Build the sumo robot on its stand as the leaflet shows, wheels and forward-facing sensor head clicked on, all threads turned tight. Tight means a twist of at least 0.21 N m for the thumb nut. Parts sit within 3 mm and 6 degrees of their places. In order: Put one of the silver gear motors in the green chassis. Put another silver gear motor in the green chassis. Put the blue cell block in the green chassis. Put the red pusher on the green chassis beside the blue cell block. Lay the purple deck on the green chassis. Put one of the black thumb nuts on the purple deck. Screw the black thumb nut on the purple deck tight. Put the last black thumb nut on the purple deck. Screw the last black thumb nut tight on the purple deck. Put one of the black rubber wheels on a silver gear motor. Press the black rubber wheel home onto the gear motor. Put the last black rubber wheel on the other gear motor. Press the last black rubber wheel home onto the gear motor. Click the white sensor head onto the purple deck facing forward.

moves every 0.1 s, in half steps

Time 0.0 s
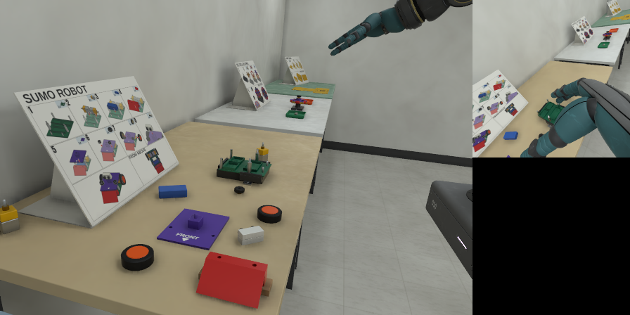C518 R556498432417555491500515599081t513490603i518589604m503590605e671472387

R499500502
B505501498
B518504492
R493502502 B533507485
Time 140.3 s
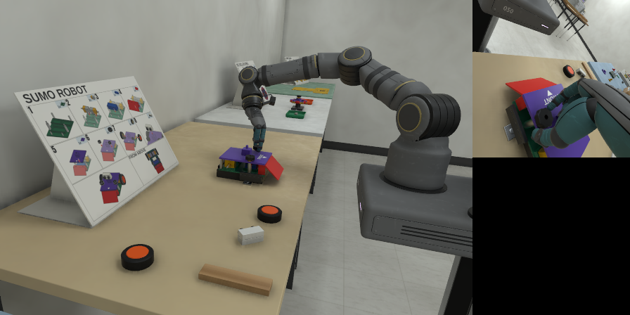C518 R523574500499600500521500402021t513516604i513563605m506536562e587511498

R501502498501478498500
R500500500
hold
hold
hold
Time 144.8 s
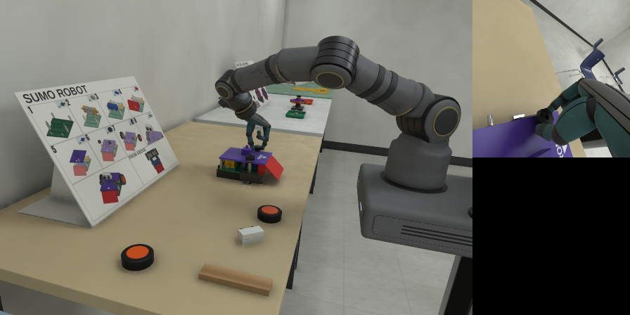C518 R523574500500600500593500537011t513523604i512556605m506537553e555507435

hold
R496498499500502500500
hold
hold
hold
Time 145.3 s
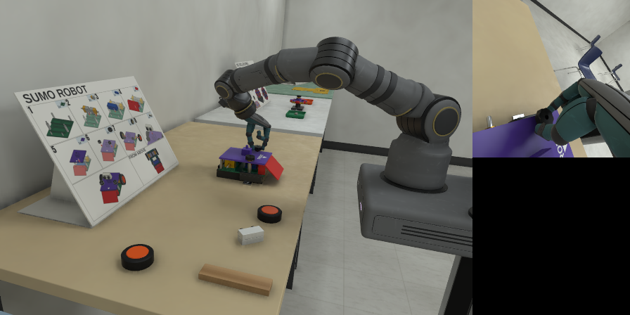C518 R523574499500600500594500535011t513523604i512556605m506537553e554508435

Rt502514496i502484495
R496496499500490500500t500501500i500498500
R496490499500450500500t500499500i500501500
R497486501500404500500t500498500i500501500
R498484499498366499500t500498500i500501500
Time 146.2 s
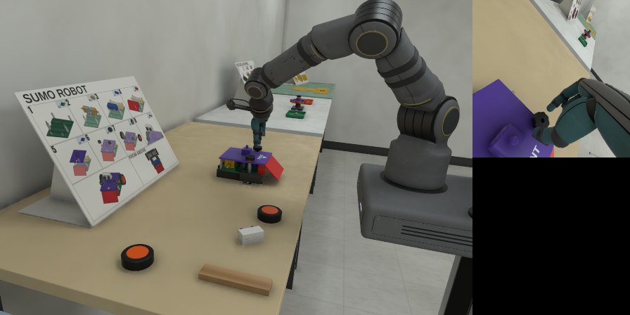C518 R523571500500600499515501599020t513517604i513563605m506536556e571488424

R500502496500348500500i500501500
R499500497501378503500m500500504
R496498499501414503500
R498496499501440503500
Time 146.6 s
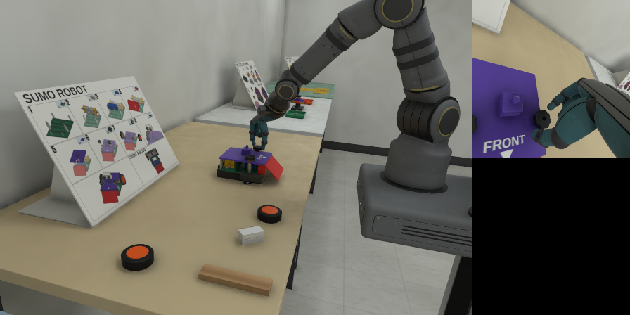C518 R523572499501600499445501584022t513515604i513564605m505536562e585476438

R497496501501454503500m500501501
R499498502499458502500
R499498502499460502500
R499498502500458500500
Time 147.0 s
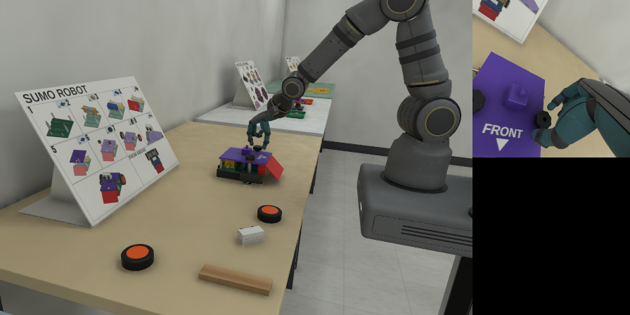C518 R523572499501600500426501567022t513515604i513564605m505537562e591473449

R499496502500458500500e538498559
R499496502500458500500
R500496500500458500500
R499496502499456502500
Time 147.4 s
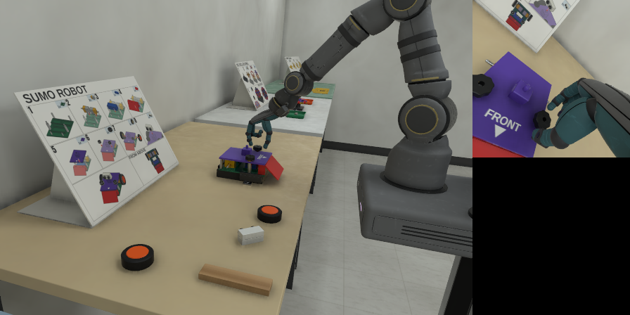C518 R523572499501600500412501548022t513515604i513564605m505537563e597473458

R497496501499456502500e531508554
R497498501499456502500
R497498501499456502500
R497498501500442500500
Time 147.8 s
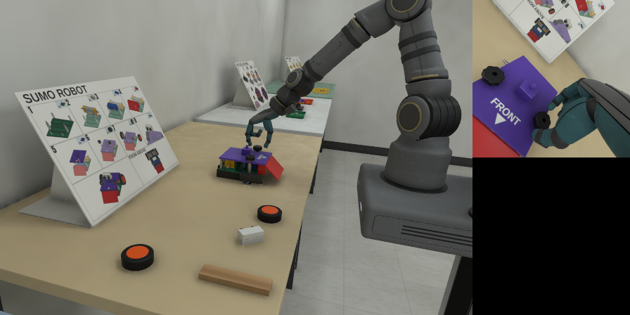C518 R523572499501600500403500525022t513515604i513564605m505537563e602474467

R499498502500410500500e523534577
R497498501499378502500
R499498504499356502500
R500500504499348502500
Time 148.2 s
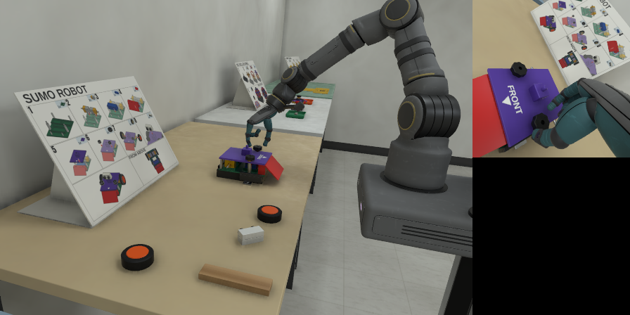C518 R522571499500600500406500467022t513515604i513564605m505537563e604482480

R503502503500346500500
R503504503500344500500
R503506503500344500500
R501510503501346498500
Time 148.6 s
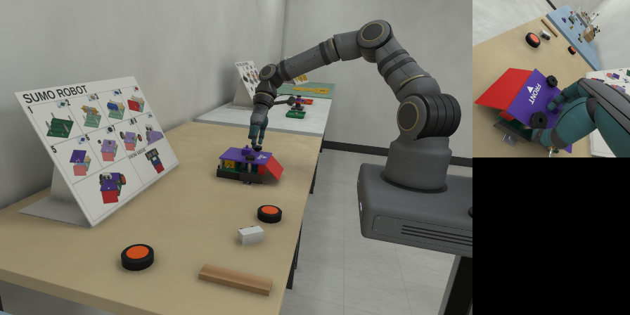C518 R523571500499600501466500406022t513515604i513564605m505537563e594497493

R502516501501346498500
R501516498501364498500
R501512498499408497500
hold
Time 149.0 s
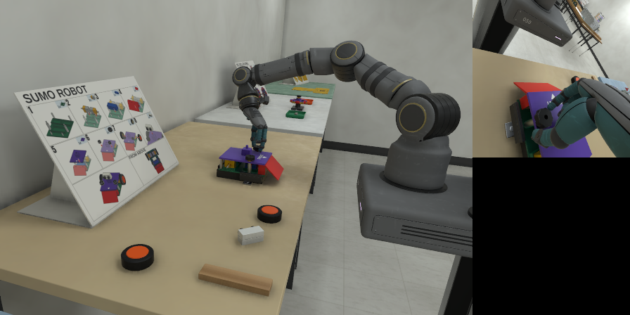C518 R523574500499600500541500409022t513515604i513564605m505537563e579509492

hold
hold
hold
R500498500503496499500t500501500i500498500
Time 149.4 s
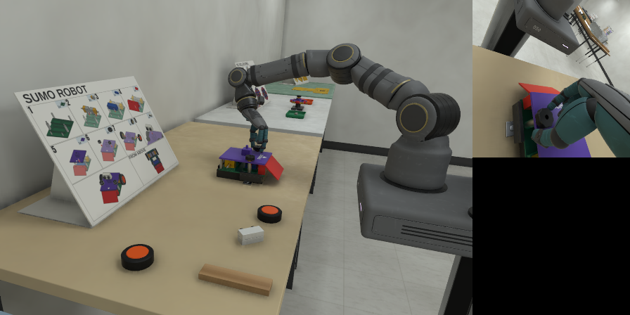C518 R523574500500600499547500412022t513515604i513564605m505537563e578510492

R500498500503494499500t500505500i500495500
R500498500500498500500i500495500
R500498500500504500500i500495500
R500500500500516500500t500503500i500495500
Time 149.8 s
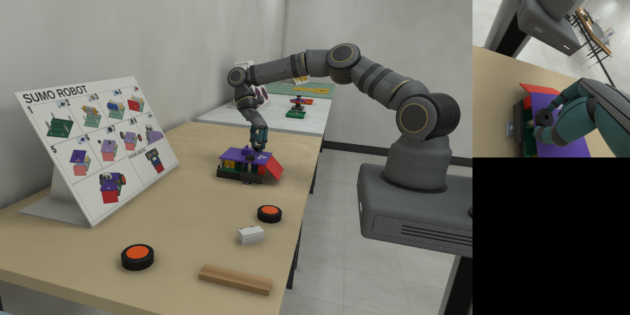C518 R523574500500600500548500413016t513520604i513559605m505537563e577510491

R500500500500530500500t500503500i500495500
R500500500500566500500t500503500i500499500
R500500500500604500500t500499500i500498499
R500498500500632500500t501509498i502488497m500500499
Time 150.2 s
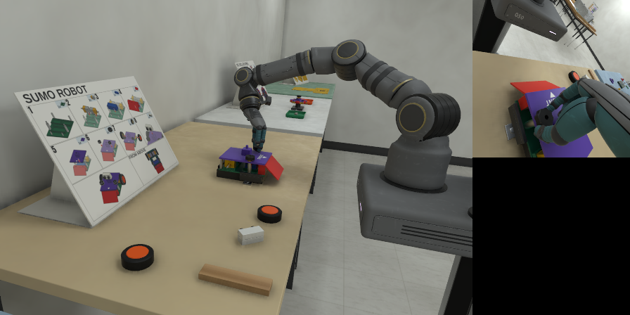C518 R523574500500600501528501404014t512521604i513557606m505537563e583506493

R502498501499644502500t502519494i503478492m500500497
R502498501499648502500t503526490i504474489
R502498501499650502500m500500497
R503498499498650499500t504526490i504477490m500500497
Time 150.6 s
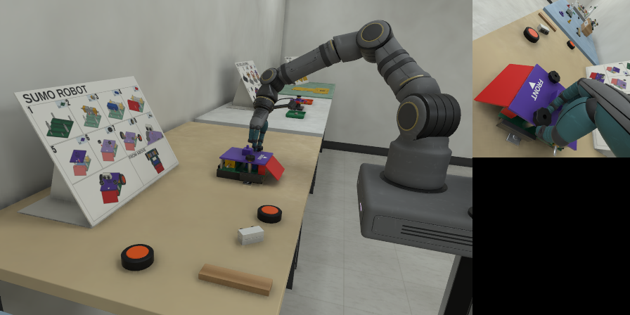C518 R523574500500600501442501418010t510522604i514553604m506537560e598493491

R503498497498650499500t506526491
R503500497500648500500t508526491m500500497
R503500497500644500500t510527490i502479491
R503500497502616501500
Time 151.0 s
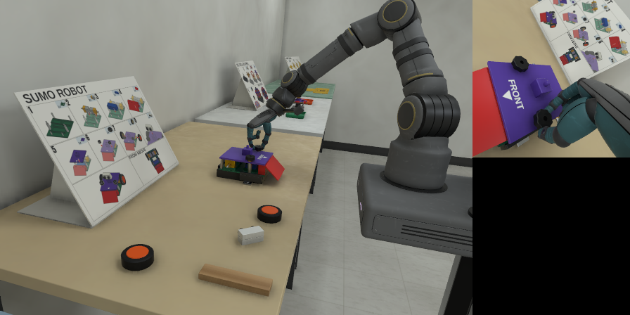C518 R523574500501600500401501488010t507522604i514552604m506537556e604480478

R502500494501586503500t512526490m500500498
R500500496501560503500
R498500493500550500500
R498500493500544500500t510526490m500501498
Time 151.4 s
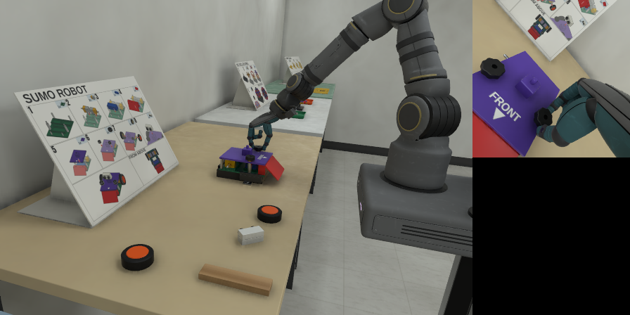C518 R524575500500600500405500531010t511523604i513554605m506537554e600475467

R497500490500544500500
R497500490500542500500
R497500490500542500500
R495500490500540500500
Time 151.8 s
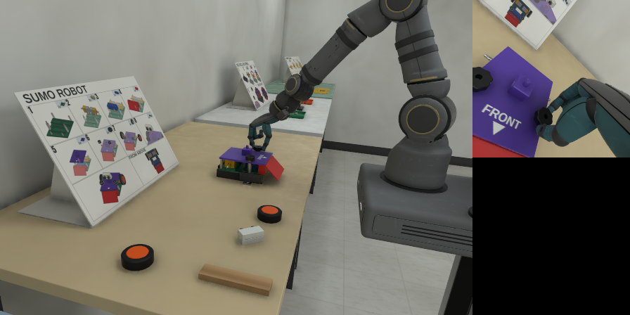C518 R524575500500600500416500554011t512523604i513554605m506538553e594473456

R495500492500540500500e456506424
R495500492501538498500e457512425
R495500492501540498500e457516425
R494498493501540498500
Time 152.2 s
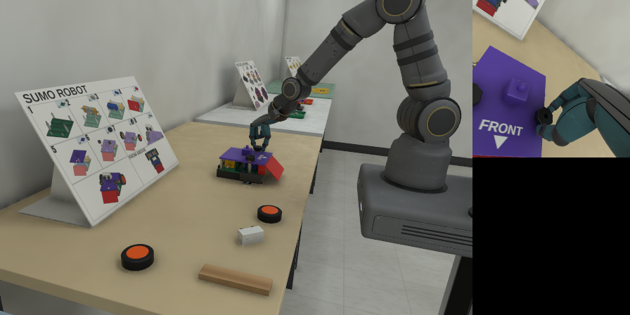C518 R524575500500600499430501572010t512523604i513555605m506538553e587475445

R494500493501548498500
R494502493501576498500
R492498493503608499500
R489496494504632500500
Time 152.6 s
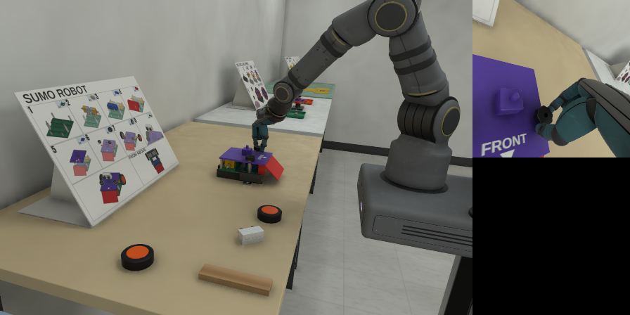C518 R525575500501600498463502593010t513524604i513554605m506538553e577482428

R488496493504642500500
R487496495504646500500
R489498496503648499500
R490500498503648499500
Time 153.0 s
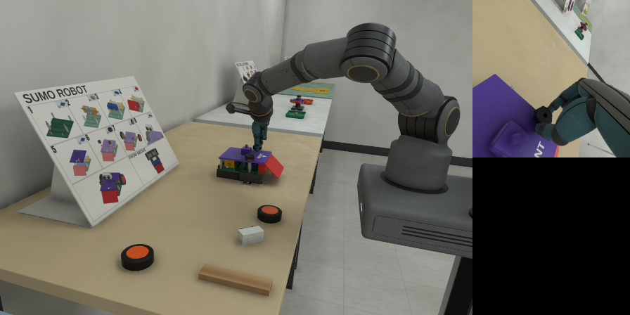C518 R524574499500600499542501591010t513524604i513555605m506538553e562504416

R492502499501638498500
R494502500501596498500
R495502502501552498500
hold
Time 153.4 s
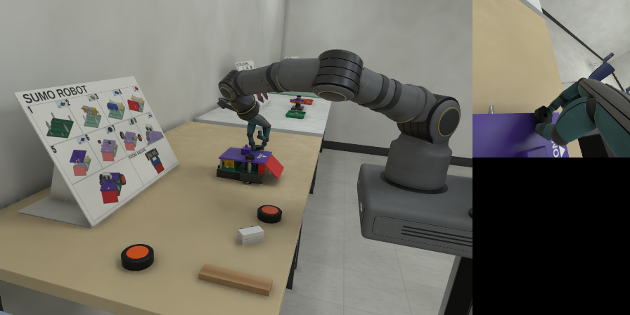C518 R523574499500600500585500552010t513524604i513555605m506538553e554514426

Rt506523491i505475490
hold
Ri505476490
Rt503511497i502488496
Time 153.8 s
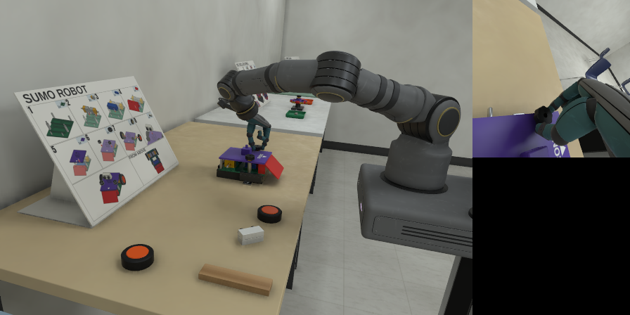C518 R523574499500600500588500547010t513524604i512555605m506538553e554514427

R496498505t500499500i501500500
R494494504498470499500i500501500
R493486506498422499500t501499500i500501500
R494482504498380499500t501498500i500500499
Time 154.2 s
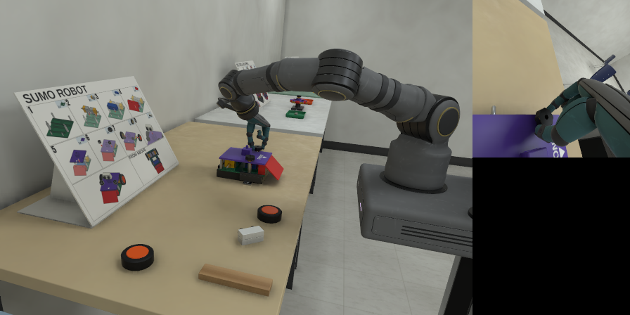C518 R523574500500600500580500559014t512522604i512559606m506538553e555512425

R497482501500358500500t501497500i501501500
R501488498501350498500t500494500i501505500m500499504
R503494499501346498500m500500505
R503500499501348498500i500503500m500500505
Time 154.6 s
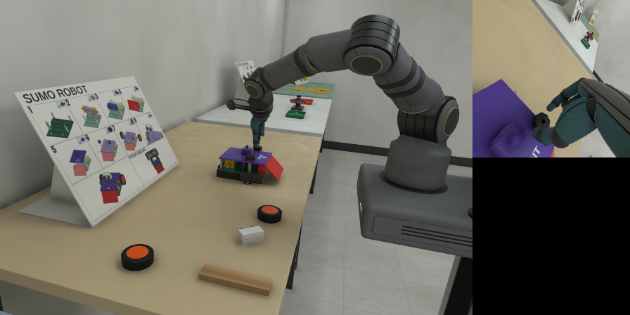C518 R522571500500600498512501599020t513517604i513563605m506537556e567496417

R503504499500350500500t500498501m500500505
R501502498501368503500m500499504
R496494499502398505500m500499504
R496490500502426505500e572456605
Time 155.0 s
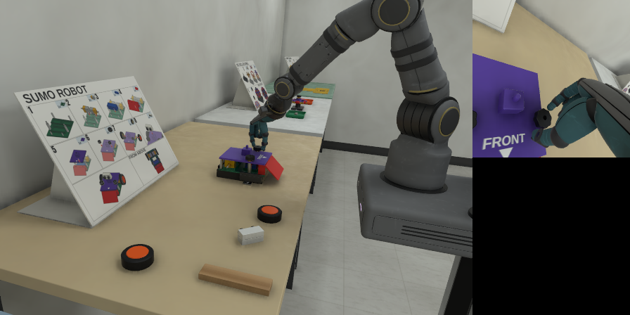C518 R523573500502600498441503581022t513515605i513563605m506537561e584477437

R496490500501442503500e556474585
R497494501502448501500e550484578
R499494504502448501500e545490574
R499496502500444500500
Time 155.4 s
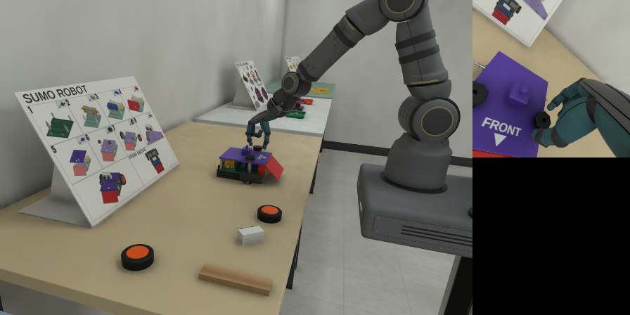C518 R523572500501600500419501558022t513515605i513563605m506536562e592473451

R499494502499434502500e537502567
R499496502499424502500
R497494503499418504500
R495496502499400504500
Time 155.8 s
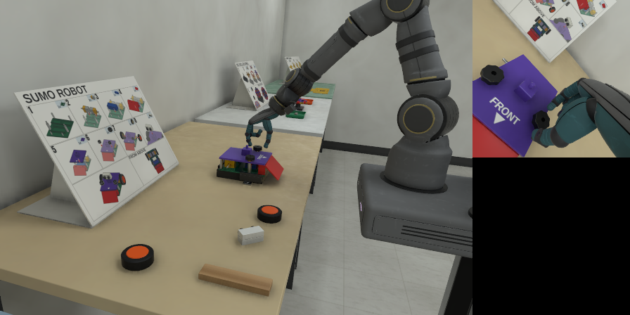C518 R523572500502600500403502523022t513515605i513563605m506536562e597474461

R497498503499378502500
R499498502499360502500
R501500503497352501500
R503504503497348501500
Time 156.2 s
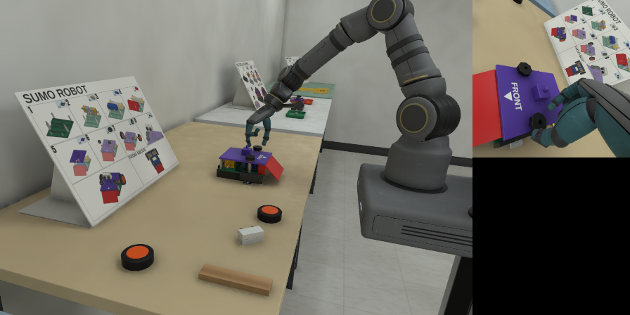C518 R522571500500600501412501452022t513515605i513563605m506536562e593480473

R503508503498348499500
R504514501498348499500
R504518501498354499500
R502514501498390499500
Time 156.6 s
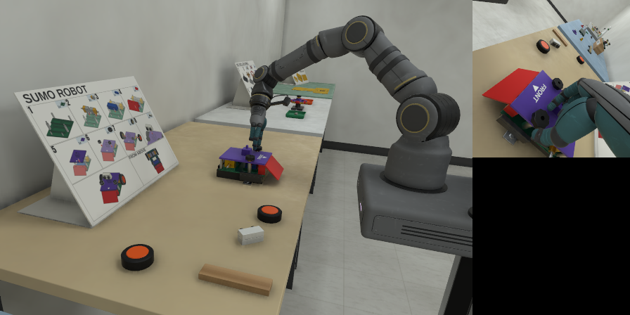C518 R522573500500600500470500405022t513515605i513563605m506536562e583495484

R499508502500436500500
hold
hold
R501500498501498498500
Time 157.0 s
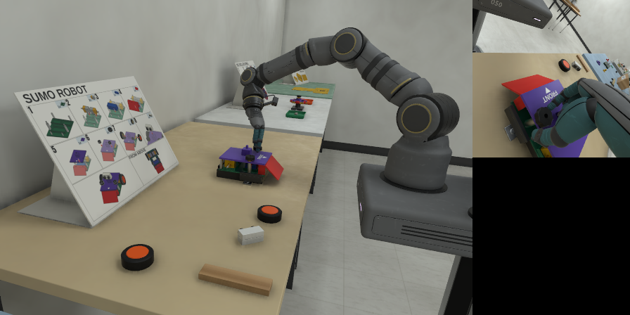C518 R522574500500600500507500400022t513515605i513563605m506536562e578500485

hold
hold
R503500499500494500500t500505500i500495500
R503500499499490502500t500506500
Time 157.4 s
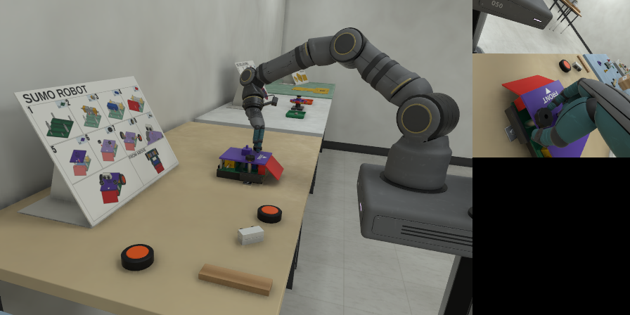C518 R523574500500600500508500400021t513516605i513563605m506536562e578500485

Ri500495500
R501500498500500500500t500505500i500494500
R500500500500514500500t500505500i500494500
R500500500500532500500t500500499i500494500
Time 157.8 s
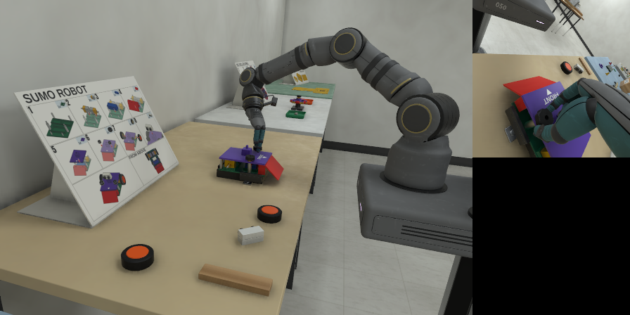C518 R523574500500600500510500400013t513521605i513557606m506536562e578500485

R500500500500570500500t500510497i501491497m500500499
R500500500500608500500t502520493i503482493m500500497
R502498501500636500500t503528490i504475489
R503498499500648500500m500500497
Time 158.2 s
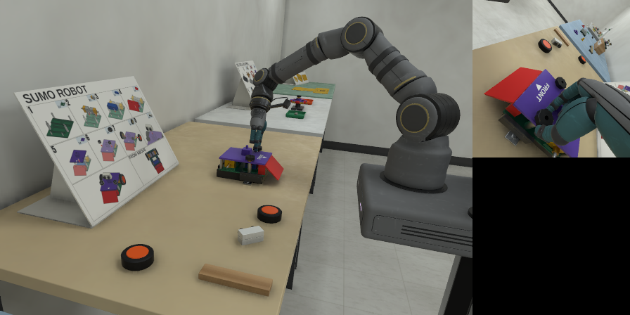C518 R523575500500600500461500408011t512522604i514554605m506537560e586491483

R503498499500652500500m500500497
R503498499500654500500t507528489
R503498499500654500500t509528489m500500497
R503498499500650500500
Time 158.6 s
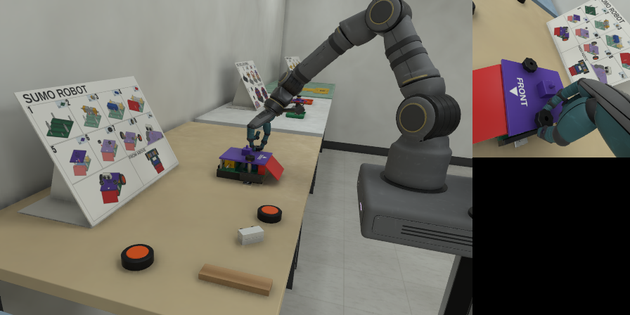C518 R523574500500600500404500470010t508522604i518553605m506537557e595479472

R503498497500620500500t511527490m500500497
R501498496500588500500
R501498496500562500500t512527489m500500498
R500500496500552500500
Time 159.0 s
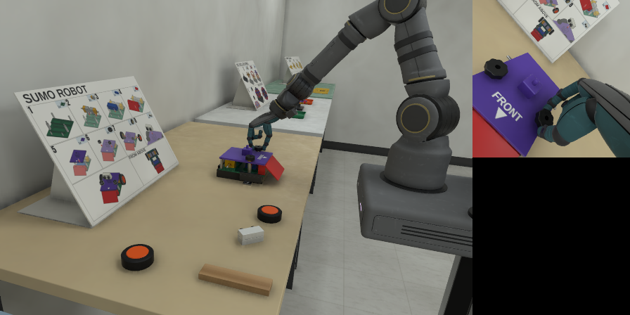C518 R523574500500600500404500529010t509523604i518554605m506537554e597474463

R498500495500548500500t512527489i499476489m500501499
R496500494500546500500
R496500494500544500500
R496500494500544500500
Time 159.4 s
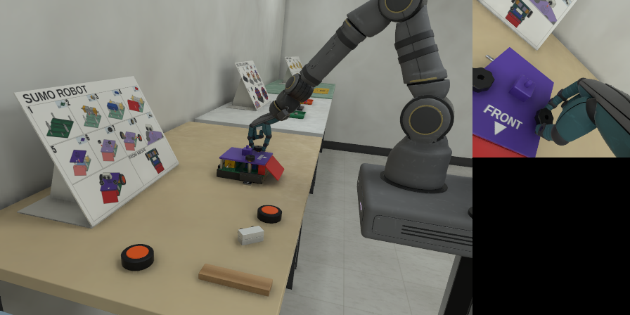C518 R524575500500600499416500554010t513523604i516555605m506538553e593473455

R496500494501544498500
R496500494501542498500t509526490i501475489e450518411
R494498493503542499500
R494498493503542499500e453530412
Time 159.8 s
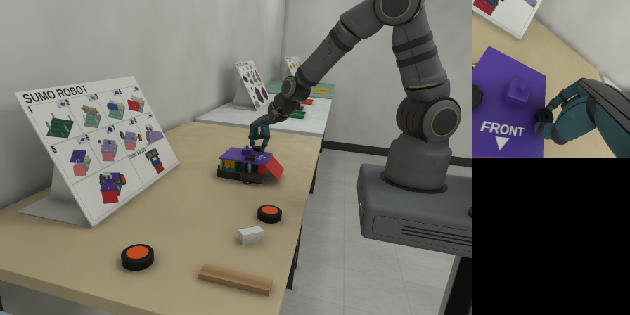C518 R524575500500600499432501573010t516524604i514556605m506538553e585476442

R494498493503544499500e450538409
R493500495501566498500e433570381
R493498495501598498500e412618352
R491496495501626498500t502525490e402660355
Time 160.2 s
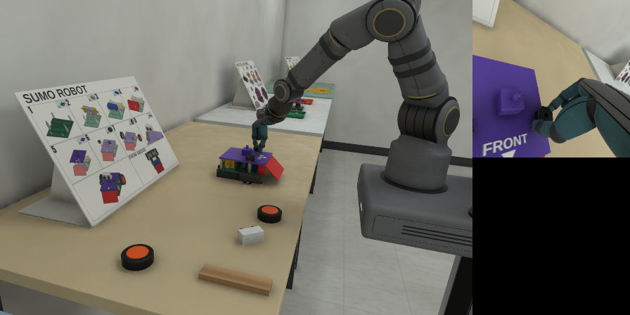C518 R524575500500600498455501589010t520524604i513555605m506538553e575485424

R487496495503642497500e405674399
R489498494503650497500t499524491
R491498497503652497500
R492500497503654497500
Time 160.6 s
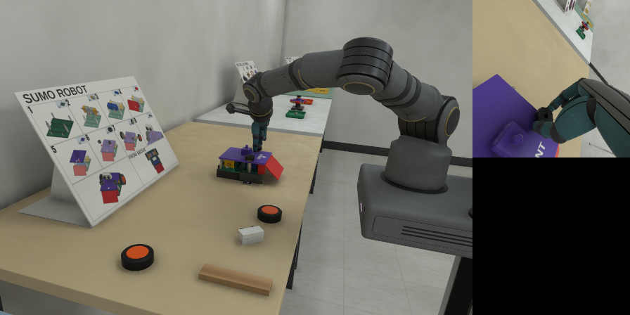C518 R523574499499600498542502591010t517524604i513555605m506538553e560510414

R494500498501654496500
R496500499501624496500
R496500499500576496500
hold
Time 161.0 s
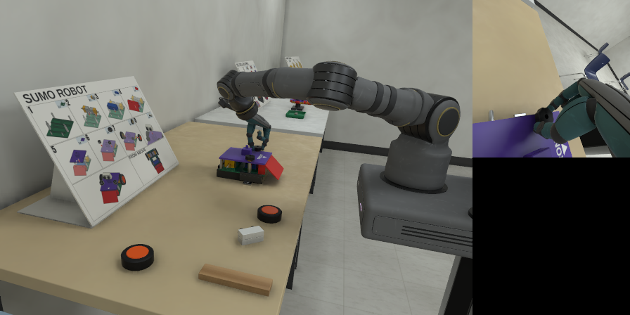C518 R523575499499600500592501540010t516524604i513556605m506538553e552519428

hold
hold
R497498501
Rt501518494i502481494
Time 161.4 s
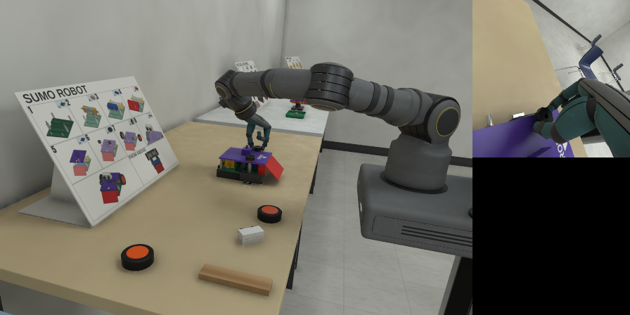C518 R523575499499600500594501535010t516524604i513556605m506538553e551519429

R497496501t500505499i500494499
R497494501501488498500t500499500i500501500
R497490501501448498500i501501500e516490451
R497486501501404498500t501498500i501501500e533474416
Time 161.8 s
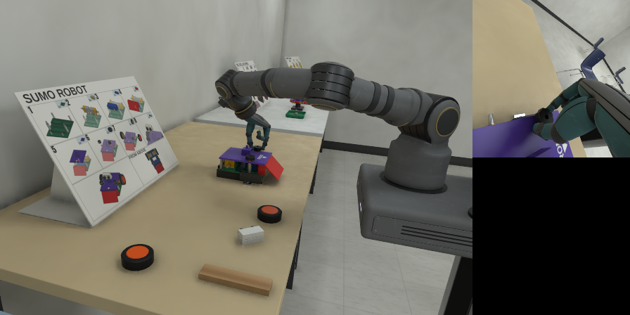C518 R523574500499600500591501542013t516522605i513559606m506538553e552519427

R498484499501370498500t501498500i501501500e552450400
R498484499501356498500t500493500i501505500m500500502e566428407
R501490498501350498500t498494500i500505499m500499505e577404435
R503496499501350498500t497495500m500499506
